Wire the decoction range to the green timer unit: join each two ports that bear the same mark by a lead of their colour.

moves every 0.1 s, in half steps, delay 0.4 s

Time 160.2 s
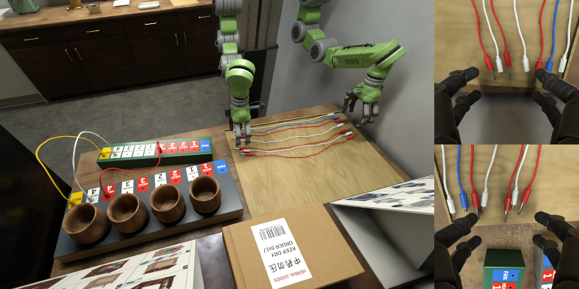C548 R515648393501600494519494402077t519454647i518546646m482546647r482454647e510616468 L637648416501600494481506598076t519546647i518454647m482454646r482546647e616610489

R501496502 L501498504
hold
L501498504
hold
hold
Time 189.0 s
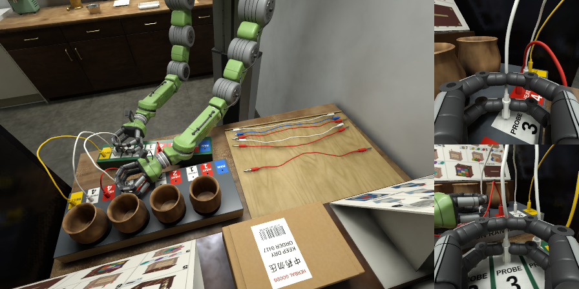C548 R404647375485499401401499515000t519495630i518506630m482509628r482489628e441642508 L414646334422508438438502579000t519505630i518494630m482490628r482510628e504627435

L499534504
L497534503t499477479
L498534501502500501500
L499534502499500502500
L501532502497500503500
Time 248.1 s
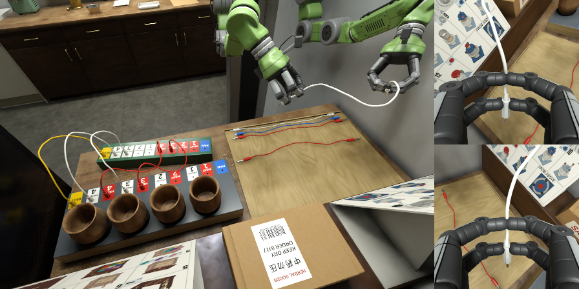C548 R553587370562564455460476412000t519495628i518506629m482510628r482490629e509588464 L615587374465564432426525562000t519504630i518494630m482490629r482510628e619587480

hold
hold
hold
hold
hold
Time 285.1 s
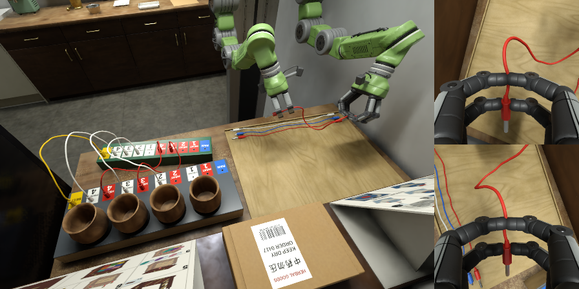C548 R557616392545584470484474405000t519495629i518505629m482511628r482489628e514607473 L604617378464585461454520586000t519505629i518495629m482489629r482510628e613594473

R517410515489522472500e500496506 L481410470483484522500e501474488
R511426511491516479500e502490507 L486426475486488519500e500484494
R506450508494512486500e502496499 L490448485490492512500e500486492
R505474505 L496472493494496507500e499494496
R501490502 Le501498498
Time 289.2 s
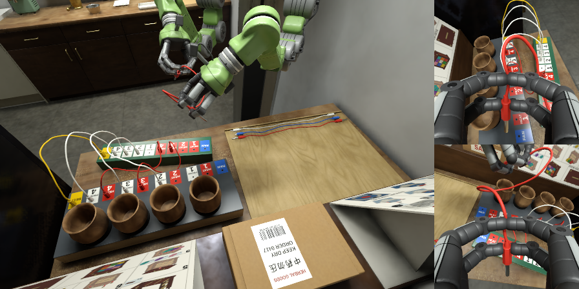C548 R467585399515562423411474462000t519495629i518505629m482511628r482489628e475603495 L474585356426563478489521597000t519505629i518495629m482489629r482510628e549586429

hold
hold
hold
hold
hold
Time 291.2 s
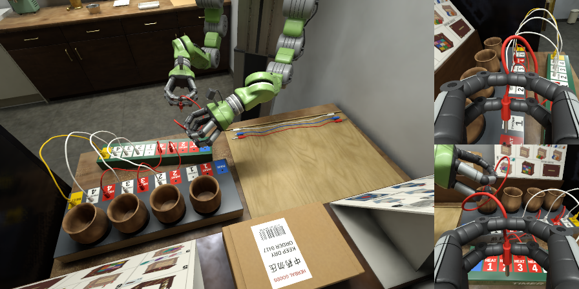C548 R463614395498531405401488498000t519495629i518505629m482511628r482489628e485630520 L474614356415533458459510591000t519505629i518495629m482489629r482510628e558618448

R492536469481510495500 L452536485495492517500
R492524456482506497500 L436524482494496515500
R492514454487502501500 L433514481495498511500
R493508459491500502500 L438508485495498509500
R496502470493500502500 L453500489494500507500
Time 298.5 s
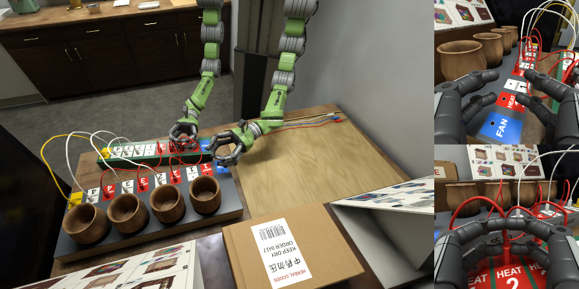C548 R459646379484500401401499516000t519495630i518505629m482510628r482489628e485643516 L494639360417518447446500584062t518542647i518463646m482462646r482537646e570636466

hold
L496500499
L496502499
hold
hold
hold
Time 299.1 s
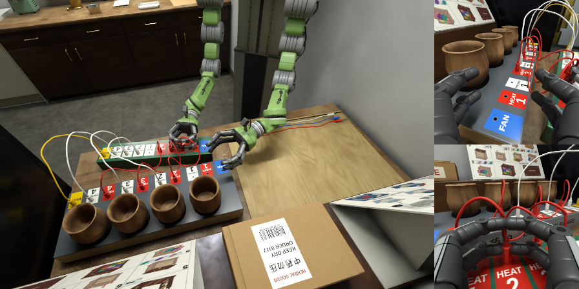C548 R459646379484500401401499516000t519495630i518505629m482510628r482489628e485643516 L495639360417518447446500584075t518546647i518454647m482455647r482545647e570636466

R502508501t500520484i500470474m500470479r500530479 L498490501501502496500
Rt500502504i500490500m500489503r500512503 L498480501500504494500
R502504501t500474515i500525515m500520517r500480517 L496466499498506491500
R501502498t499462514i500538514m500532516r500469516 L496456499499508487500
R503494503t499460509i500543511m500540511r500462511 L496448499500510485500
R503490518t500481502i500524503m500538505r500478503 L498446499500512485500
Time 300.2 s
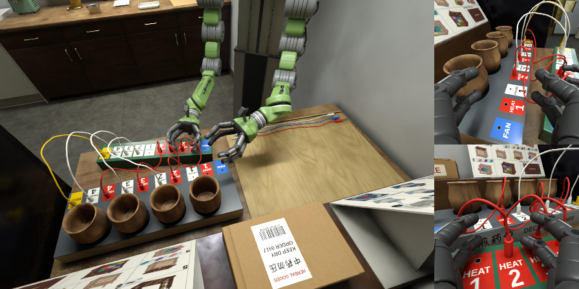C548 R460647382484502401401499516074t518453647i518543647m482533646r482453647e486642520 L494626360416529455455506589075t518546646i518454647m482454647r482545647e568630458

R514432546519490505500m500484501e506494524 L495438505499512483500e481460451
R512418518523484508500m500488501e497482489 L491450504500510485500e489478474
R508408502523480513500i500499500 L488456505500510485500
R505402497525478515500 L486458506500510485500
R502402501527478516500 L486458506500510485500
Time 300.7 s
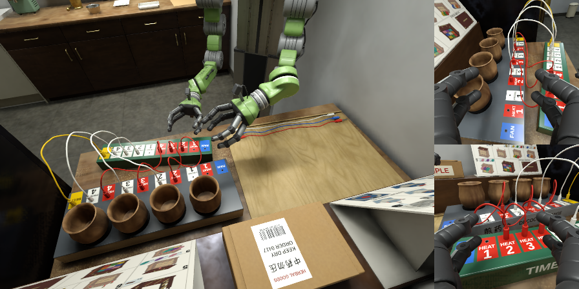C548 R462637400486513402401497514077t518454647i518547647m482555646r482454646e490639535 L492608361417542464467514593075t518546646i518454647m482454647r482545647e564620446

R499402502527478516500 L487456509499510487500
R497406503527478516500 L490458507499508489500
R495414505527478516500 L490462507499508489500
R488418505527480516500 L488464507499508489500
R483422508527480514500 L487466509499508489500
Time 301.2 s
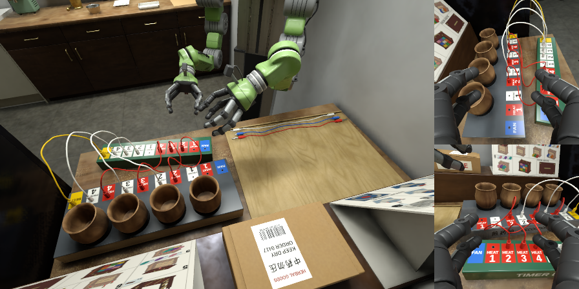C548 R464613400501533406401484494076t518454647i518546647m482546647r482454646e485631520 L489597362420553471477518596075t518546646i518454647m482454647r482545647e559610437

R479426509525480513500 L490470507501506490500
R483440510520484512500 L492474506500504492500
R487458509514488510500 L494482507500504494500
R494478507 L498490506
hold
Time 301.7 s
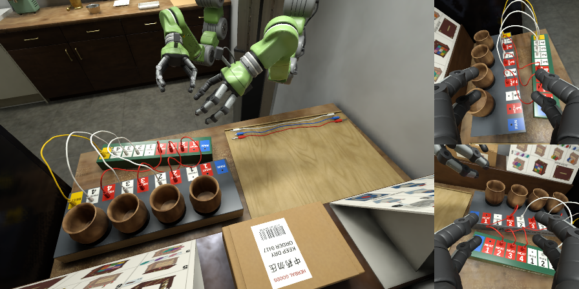C548 R462592401512554417408475471076t518454647i518546647m482546647r482454646e475612500 L486588364424560476486521597075t518546646i518454647m482454647r482545647e555600433

R501500502502500501500
hold
hold
hold
hold
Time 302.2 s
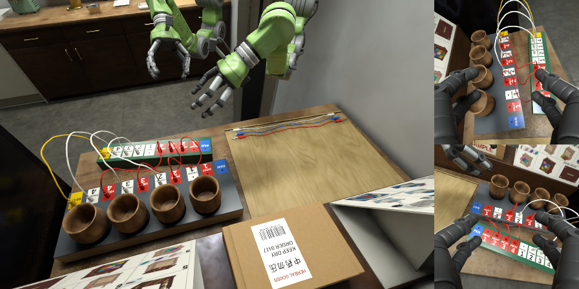C548 R459585402514562423412473462076t518454647i518546647m482546647r482454646e472605496 L485585364426563478489521597075t518546646i518454647m482454647r482545647e554597431

L501498504
L503498505
R501498502
hold
hold
B498500505
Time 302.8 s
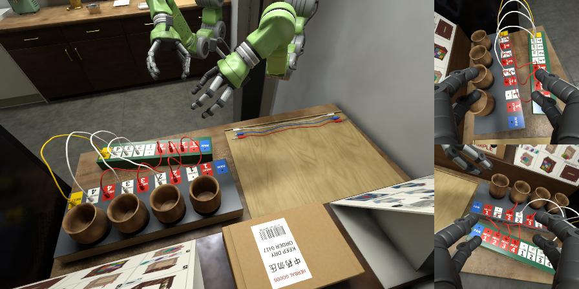C548 R460585402514562423412473462076t518454647i518546647m482546647r482454646e472604496 L485585365426563478489521597075t518546646i518454647m482454647r482545647e554597432

B494499519
B488498537
B483497551
B481497557
B483497553
B487498541
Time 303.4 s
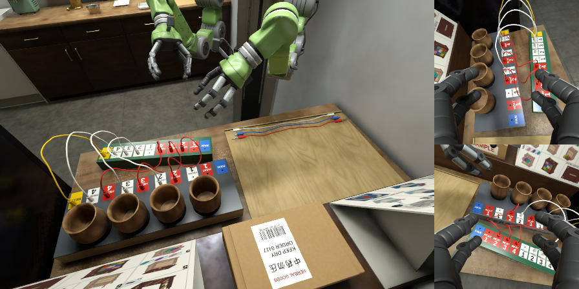C548 R464585400517563424413474459076t518454647i518546647m482546647r482454646e474604494 L491586364427563475486521597075t518546646i518454647m482454647r482545647e560597435

B493499522
B496499513
L493502496 B494500521
B488501540
B483501554
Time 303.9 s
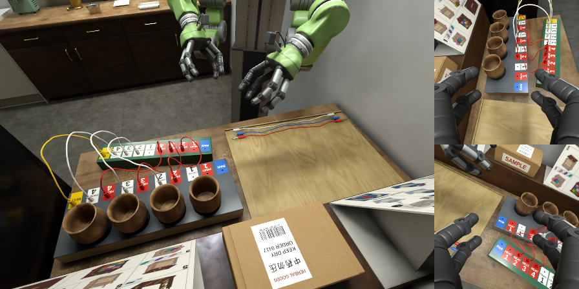C548 R491584398530562428422473444076t518454647i518546647m482546647r482454646e483604491 L524585367432563463469521593075t518546646i518454647m482454647r482545647e577597446

B481501558
B483501553
B488501539
B494500521
R489506489501500498500 B496500513
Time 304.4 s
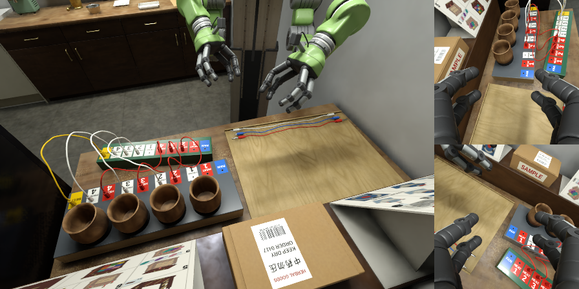C548 R509585396539562432429474435076t518454647i518546647m482546647r482454646e491604489 L545586369437563455458521588075t518546646i518454647m482454647r482545647e591597458

B493501523
B488503541
B484505555
B482505558
B483505552
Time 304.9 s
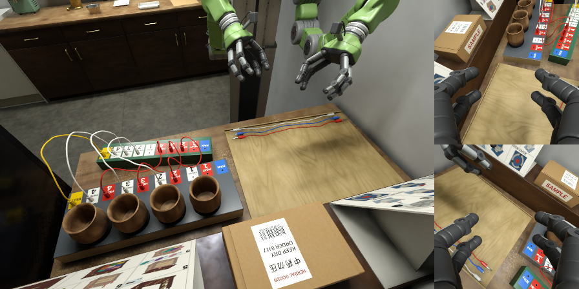C548 R526585398546562437437474427076t518454647i518546647m482546647r482454646e498605488 L565586375442563448448521583075t518546646i518454647m482454647r482545647e600597467

B488503538
B495501518
hold
hold
hold
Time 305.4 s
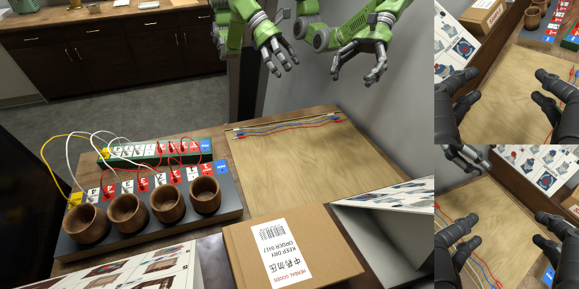C548 R557584407557562446451473417076t518454647i518546647m482546647r482454646e511605489 L600584392453563438434521572075t518546646i518454647m482454647r482545647e616597487

hold
hold
hold
hold
hold
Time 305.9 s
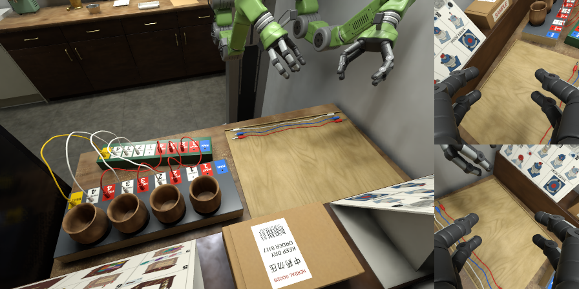C548 R557586405558562448452474416076t518454647i518546647m482546647r482454646e511605488 L601586391454563438433521571075t518546646i518454647m482454647r482545647e616597487

hold
hold
R493510509501498504500 L503510513503502497500
R488526513504494509500 L505526526505504491500
R479550517506490516500 L511550541510508486500
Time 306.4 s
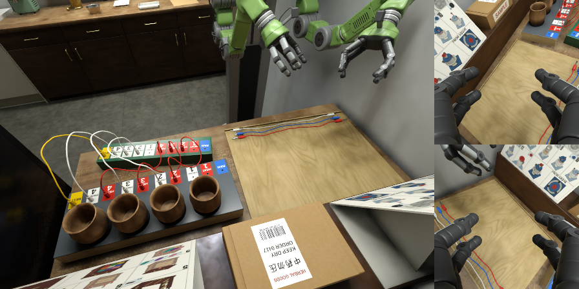C548 R558585407558562447453473416076t518454647i518546647m482546647r482454646e512605489 L602585392454563438433521571075t518546646i518454647m482454647r482545647e616597487

R467570520509486521500 L513570551514512481500
R459584522511484526500 L517582559517514478500
R456586525513482529500 L519586564519514476500
R451584526512482530500 L525584567520516474500
R447584527512482530500 L529584568520516474500
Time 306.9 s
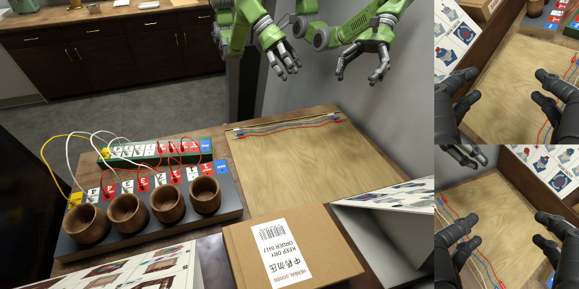C548 R555593409555568452459472413076t518454647i518546647m482546647r482454646e510606491 L603593398456569443437522574075t518546646i518454647m482454647r482545647e615601491

R443580525514482531500 L532582569520516474500
R439580524514480531500e492510506 L534580570520516472500
R438576522514480531500e494510507 L538576571522514473500
R433576523514482531500 L540576572522514473500
R429570522512482532500 L544572573522516473500
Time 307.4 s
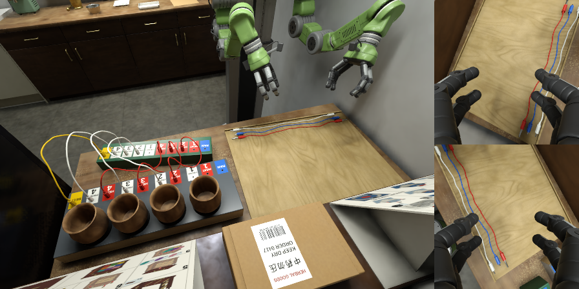C548 R542616415542585468481474405076t518454647i518546647m482546647r482454646e507609496 L610616415467585460452521585075t518546646i518454647m482454647r482545647e613608502

R428570521512480532500 L546572573522516473500
R426562519512482530500 L547564569520516472500
R431556516513484529500 L542558564520514474500
R447540512510486524500 L534542549516512480500
R464526509506490516500 L522526531510508486500
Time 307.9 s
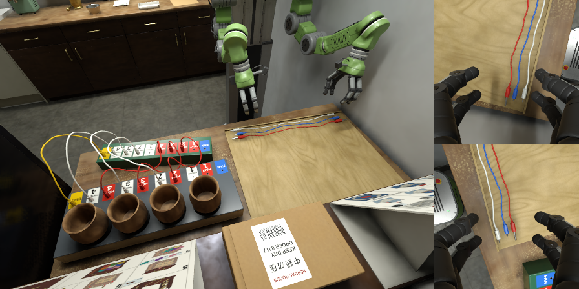C548 R524636421520597484505483402076t518454647i518546647m482546647r482454646e506613499 L621636434485597480469514594075t518546646i518454647m482454647r482545647e611613512

R482512505 L512512518
hold
L501500502501500498500
hold
hold
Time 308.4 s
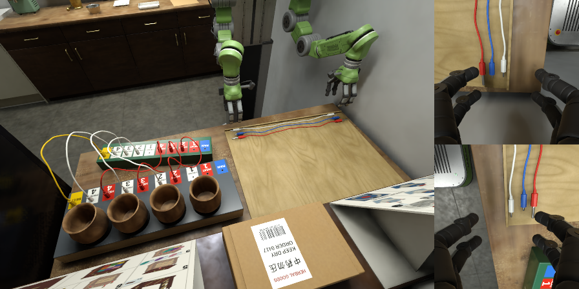C548 R509648424502600494519494402076t518454647i518546647m482546647r482454646e505616499 L630648447500600494481506598075t518546646i518454647m482454647r482545647e609618518

R516516496512500503500 L499514496512500503500
R531534492523500507500 L501532490524500505500
R540546491529500506500 L502546486527500506500
R538548490526500505500 L502550486526498505500e511478455
R524546496516500502500 L502546494515498504500e507490475
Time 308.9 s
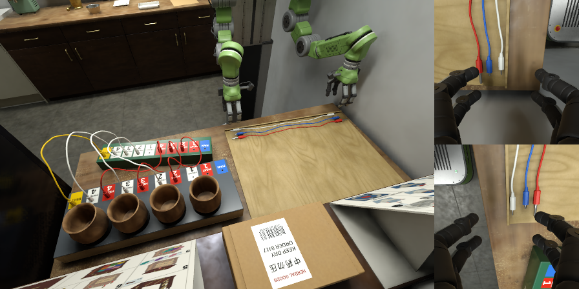C548 R509648424501600495519495402076t518454647i518546647m482546647r482454646e505615497 L630648447501600495481505598075t518546646i518454647m482454647r482545647e609617517

R508538502e504510493 L499536502504500501500e502506492
R498528508 L498526508e499514502
R497516503 L499516504e500508500
R500510494 L502510494
R503504482 L503502482
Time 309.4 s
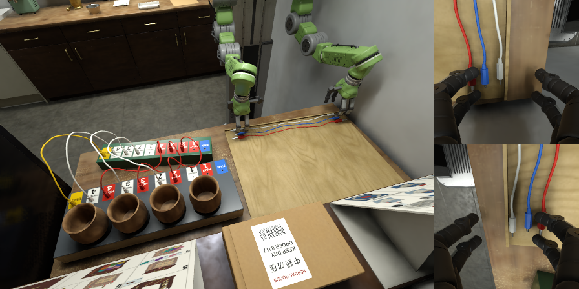C548 R517660422497599516519516403076t518454647i518546647m482546647r482454646e509613488 L631660444496599515480484597075t518546646i518454647m482454647r482545647e611613508

R506500471 L506500473e506486473
R507500467e503494480 L507500467m500497500e509480469
R507500467 L507500467m500498500
R507498469e506460471 L506498471m500499500e505496481
R507496469 L506498471e508492465
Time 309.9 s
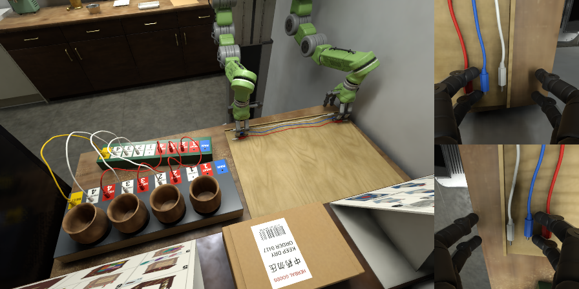C548 R517664420497599515519515403075t518454647i518546647m482546647r482454646e509614485 L631663442497599514481485597075t518546646i518455647m482456646r482545647e612613506

R505498468 L507498469e508484465
R505502468e503498480 L505500468e508486465
R505498468i500504500 L505498468i500497500
R507498467 L505500468
R507500467 L507498467
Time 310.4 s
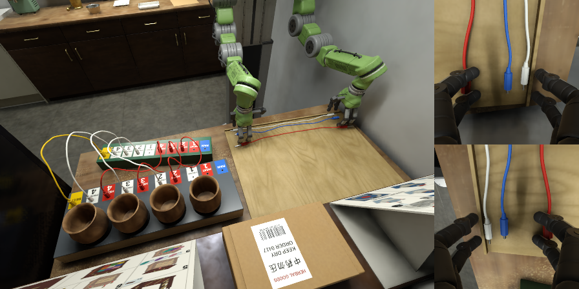C548 R520664411497599515519516403074t518454647i518545647m482546647r482454646e511607477 L633664433497599515481485597075t518546646i518455647m482454646r482545647e614609498

R505500468 L507498469
R505498468 L506496471
R505498468 L504498470
R507498469 L505498468
R507498469 L505500468
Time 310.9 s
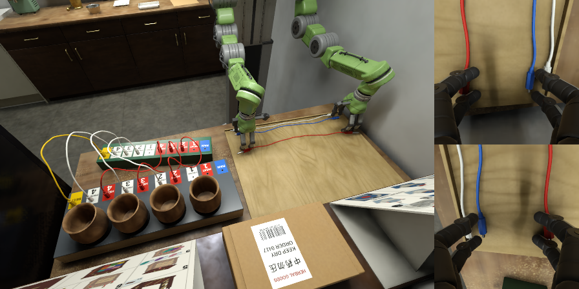C548 R521664402497599515519516403074t518454647i518544646m482546647r482454646e512604468 L635664424497599515481485597075t518546646i518454647m482454647r482545647e616605489

R507500469 L507498469
R507498469i500501500 L506498471
R505498474 L505496476
R502492486 L501492488
R501486498 L501488498
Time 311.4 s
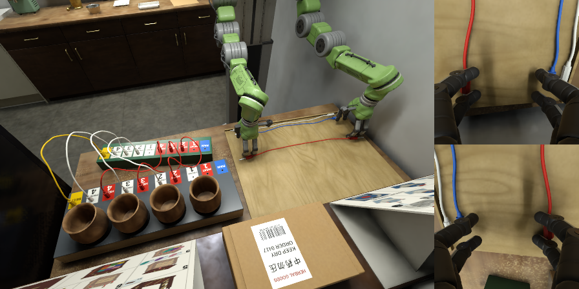C548 R523664393497599515519516403076t518454647i518546647m482546647r482454646e514598459 L636664416497599515481485597075t518546646i518454647m482454647r482545647e618600481

R497472512 L497472510
R495462524 L496464522
R491472547 L491472545
R486488571 L487488569
R484498585 L483496582e484544564
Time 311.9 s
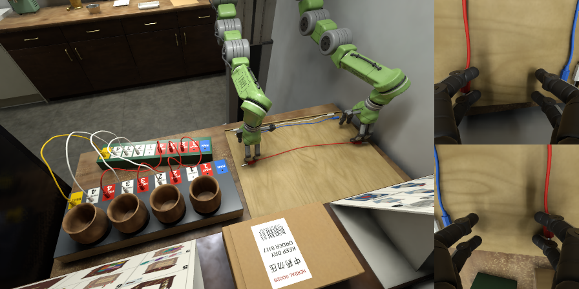C548 R524662388497599515519515403076t518454647i518546647m482546647r482454646e514594456 L637662411497599514481485597076t518546646i518454647m482454647r482545647e619596478

R484498585 L483498582
R482500584 L484500581
R483504582 L485504581
R483502582 L485500581
R484502581502500501500 L484502579
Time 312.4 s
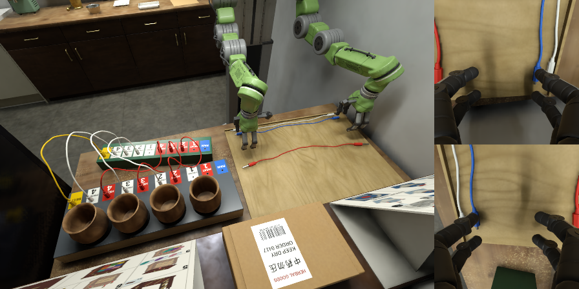C548 R521657403497599514519514403076t518454647i518546647m482546647r482454646e511600473 L634657425497599513481486597076t518546646i518454647m482454647r482545647e615604493

R485508568 L487508567
R489516553 L490518551
R494526529 L494526527
R497530510 L498530508
R500522500 L501522498
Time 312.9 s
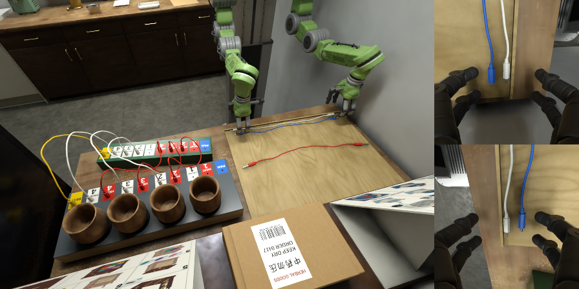C548 R517658423497599514519514403076t518454647i518546647m482546647r482454646e508605492 L630658445497599513481486597076t518546646i518454647m482454647r482545647e610609512

R502510494 L501510496
R504502487 L503500488
R505500476 L504500478
R507498469 L506500471m500497500
R507500467 L507500467m500497500
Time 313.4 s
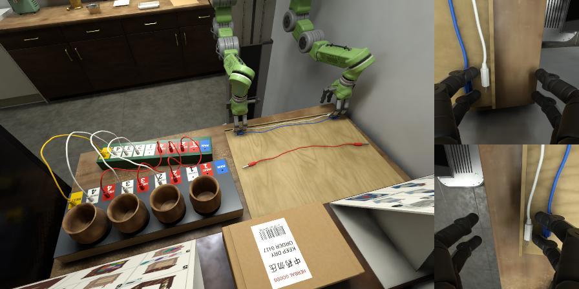C548 R516664428497599515519515403076t518454647i518546647m482546647r482454646e508608495 L629663450497599514481485597076t518546646i518454647m482456646r482545647e610612514

R507500467 L507500467m500496500
R505498466 L504500470
R505498468 L504500470i500499500m500498500
R505498468 L506498471m500501500
R507498469 L506498471
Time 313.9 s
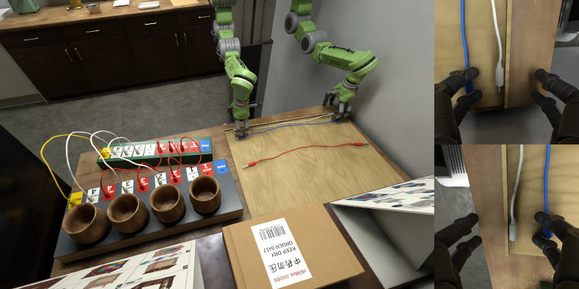C548 R517664421497599515519515403076t518454647i518546647m482546647r482454646e509607487 L631664443497599514481485597075t518546646i518455647m482456646r482545647e612610507

R507498467i500502500e506500464 L507498469e507474467
R507500467e506498464 L507498469e507472467
R505500468 L506498471
R505498476 L503498476
R502494484 L502496484
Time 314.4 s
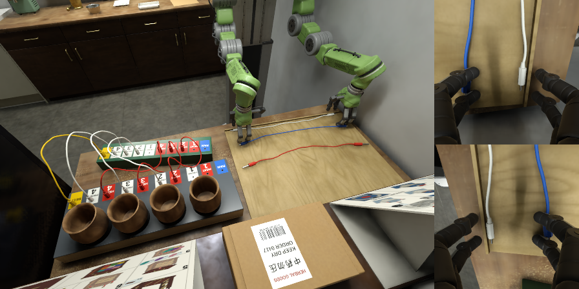C548 R519664412497599515519515403075t518454647i518545647m482546647r482454646e510605478 L632664435497599515481485597075t518546646i518455647m482454646r482545647e614607499

R502486494 L502486494
R499474502 L499472504
R495468519 L494468521
R489470540 L489472539
R482480564 L485482560
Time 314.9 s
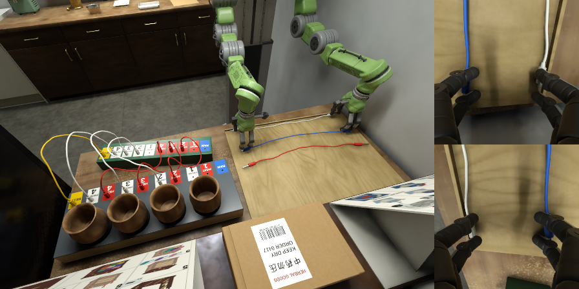C548 R520663405497599515519515403075t518454647i518546646m482546647r482454646e511602472 L634663428497599515481485597075t518546646i518455647m482454646r482545647e615603494

R478488577 L481490574
R477496581 L480494578
R477498581 L479496575
R478500577 L479500573e483514562
R480504569 L482504565e484518556
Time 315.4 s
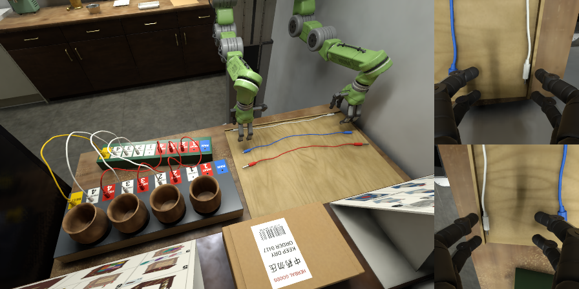C548 R518657414497599514519514403076t518454647i518546646m482546647r482454646e509602484 L631657436497599514481486597076t518546646i518454647m482454646r482545647e612603504

R488516544 L490516543
R495528519 L497528518
R499528504 L499528504
R501520498e501518496 L501520498e500504500
R503510490e501510496 L502510492e503502488
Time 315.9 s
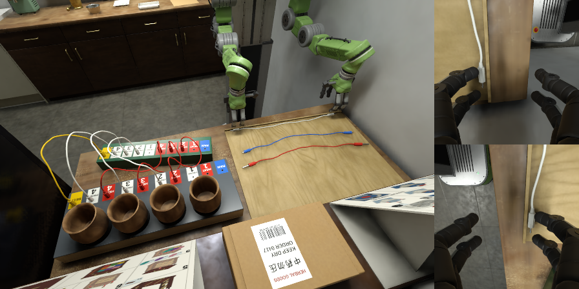C548 R512657433497599514519514403076t518454647i518546646m482546647r482454646e506605501 L626657455497599513481486597076t518546646i518454647m482454646r482545647e608607520

R504502485e503502480 L502504484e506498479
R505500476e502496484 L505500474e506496471
R507504469e503494482 L507502469e507496467
R508502465 L505502466m500497500
R507502469m500507500 L504502472m500495501
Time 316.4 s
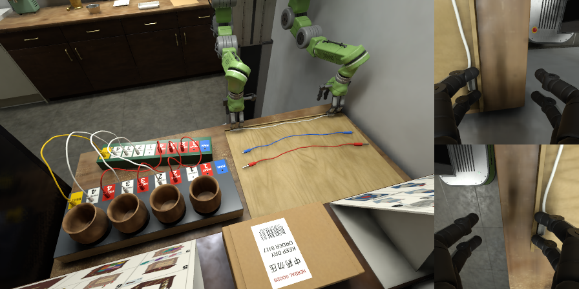C548 R512662432497599514519515403074t518454647i518545646m482544647r482454646e506608499 L627662454497599514481485597075t518546646i518454647m482456646r482545647e608608519

R503502482 L502502484m500494501
Rm500508501 Lm500499500
Rm500504500
Rm500501500 L499496504
Rm500499500
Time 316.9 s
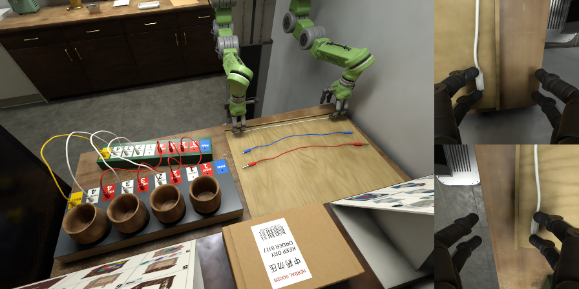C548 R514662424497599514519515403075t518454647i518546646m482543646r482454646e507606492 L628663447497599515481485597076t518546646i518454647m482454647r482545647e610607512

Rm500498500
Rm500498500
hold
hold
hold
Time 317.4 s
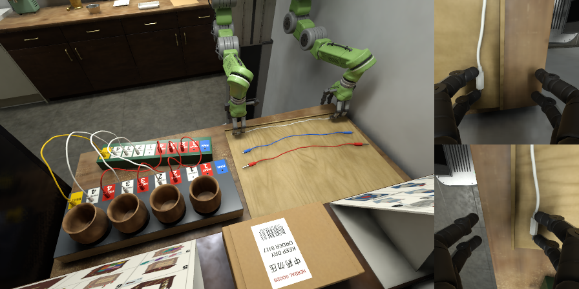C548 R514662425497599515519515403076t518454647i518546646m482548647r482454646e507606492 L628662446497599514481485597076t518546646i518454647m482454647r482545647e610607512

hold
L501500502
hold
hold
R499488504e501502498 L499486504
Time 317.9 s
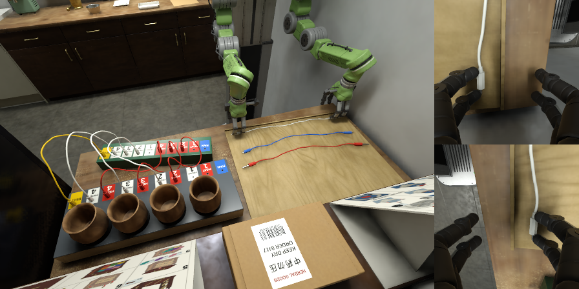C548 R514662425497599515519515403076t518454647i518546646m482547646r482454646e507606492 L628662446497599514481485597076t518546646i518454647m482454647r482545647e610607512

R499476510e499498504 L497476512
R494480529 L493482531
R491496545 L491496547
R494512538 L493512540
R498520516 L497520518
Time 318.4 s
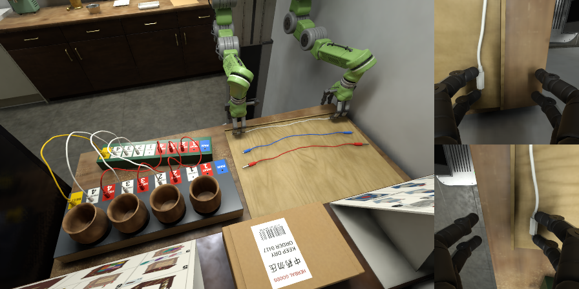C548 R514661425497599515519515403076t518454647i518546646m482547647r482454646e507606493 L628661446497599514481485597076t518546646i518454647m482454647r482545647e610606512

R499522502e501506498 L499522504e501518498
R500516494e502510494 L501514496e501510498
R501506488 L501506488
R503498480 L504498478
R505496474 L506498473
